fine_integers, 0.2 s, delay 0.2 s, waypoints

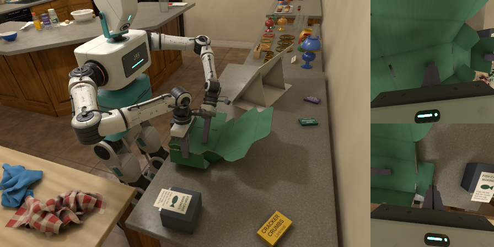R 459 -243 108, 0 1 -100, 3 -100 -1, 2. L 470 -39 16, 3 -60 -80, 1 -80 60, 0. Base. Camera 761 -895 781, -33 74 -59, 93 37 -7
45917,-24311,10820,-31358,-515,-71,171,46957,-3894,1594,24924,262,289,0,0,0,0

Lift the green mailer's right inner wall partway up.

46141,-22843,13080,-31356,-488,-13,0,46703,-3786,193,25160,268,145,14,46,1,1
